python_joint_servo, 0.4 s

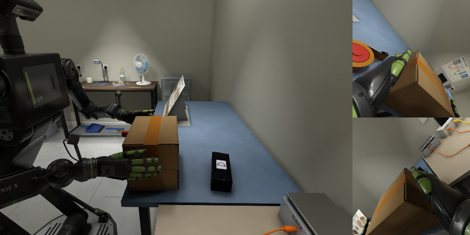R joints 4 53 -30 119 -2 -12 143, 474 -146 160, 37 93 -7, 92 -37 -14, 28, tips 55 104 75, 26 140 101, 4 153 102, -18 145 97, -39 120 89. L joints -4 32 -26 126 -5 -28 127, 454 85 163, 48 -88 -6, -86 -48 15, 28, tips 56 -104 74, 26 -140 101, 4 -153 102, -18 -145 97, -39 -120 89. Torso joints 431. Base. Camera 630 -685 498, -4 93 -37, 100 4 0
right.servo_j([0.067, 0.921, -0.521, 2.069, -0.041, -0.202, 2.494])
right.gripper.move(0.028)
right.move_thumb(0.055, 0.104, 0.075)
right.move_index(0.026, 0.140, 0.101)
right.move_middle(0.004, 0.153, 0.102)
right.move_ring(-0.018, 0.145, 0.097)
right.move_little(-0.039, 0.120, 0.089)
left.servo_j([-0.068, 0.559, -0.448, 2.206, -0.094, -0.485, 2.215])
left.gripper.move(0.028)
left.move_thumb(0.056, -0.104, 0.074)
left.move_index(0.026, -0.140, 0.101)
left.move_middle(0.004, -0.153, 0.102)
left.move_ring(-0.018, -0.145, 0.097)
left.move_little(-0.039, -0.120, 0.089)
torso.move(0.431)
base.move(0.000, 0.000, 0.000)

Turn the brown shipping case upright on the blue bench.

right.servo_j([0.096, 0.862, -0.563, 2.089, -0.057, -0.268, 2.464])
right.move_thumb(0.056, 0.104, 0.074)
right.move_index(0.027, 0.143, 0.097)
right.move_little(-0.040, 0.122, 0.086)
left.servo_j([-0.028, 0.490, -0.507, 2.192, -0.154, -0.533, 2.213])
left.gripper.move(0.029)
left.move_thumb(0.056, -0.104, 0.075)
left.move_index(0.026, -0.142, 0.097)
left.move_little(-0.039, -0.121, 0.087)
